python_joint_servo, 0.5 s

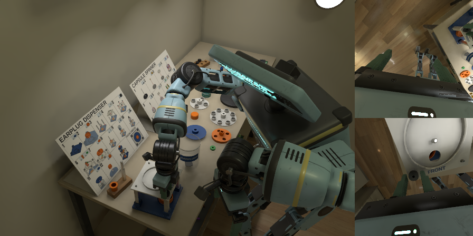R joints 140 -1 -120 78 -58 68 104, 509 39 153, 0 0 -100, -60 -80 0, 34. L joints 10 134 36 113 134 -84 41, 398 291 356, 0 -1 -100, 0 -100 1, 110. Torso joints 412. Base. Camera 633 701 1048, -18 -75 -63, -97 23 1
right.servo_j([2.439, -0.023, -2.098, 1.369, -1.013, 1.181, 1.807])
right.gripper.move(0.034)
left.servo_j([0.180, 2.338, 0.626, 1.974, 2.337, -1.473, 0.721])
left.gripper.move(0.110)
torso.move(0.412)
base.move(0.000, 0.000, 0.000)

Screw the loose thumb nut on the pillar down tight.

right.servo_j([2.359, 0.018, -1.979, 1.374, -1.150, 1.265, 0.831])
left.servo_j([0.181, 2.339, 0.627, 1.973, 2.338, -1.474, 0.721])
